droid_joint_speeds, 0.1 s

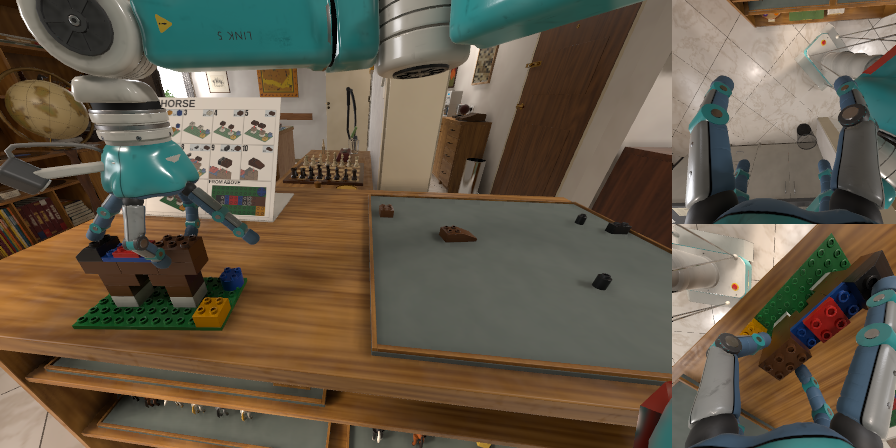R joints 81 25 -74 81 -98 86 -72, 476 -37 929, 2 1 -100, 81 -59 1, 43, tips 0 -28 123, 98 0 107, 0 28 123, -97 0 108. L joints 128 88 -79 107 -47 115 -35, 306 326 1308, -1 0 -100, 0 -100 0, 126, tips 0 73 123, 73 0 123, 0 -73 123, -73 0 123. Torso joints 471. Base. Head -35 28. Camera 151 -53 1093, 72 -51 -46, -58 -82 0

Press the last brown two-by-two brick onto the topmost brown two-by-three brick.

[0.07, 0.03, 0.05, 0.03, 0.07, 0.07, 0.01, 0.66, 0.000, 0.000, 0.000, 0.000, 0.000, 0.000, 0.000, 0.000, 0.000, 0.000, 0.000, 0.000, 0.00, 0.00, 0.00, 0.00, 0.00, 0.00, 0.00, 0.00, 0.000, 0.000, 0.000, 0.000, 0.000, 0.000, 0.000, 0.000, 0.000, 0.000, 0.000, 0.000, 0.000, 0.000, 0.000, 0.00, 0.00, 0.00]
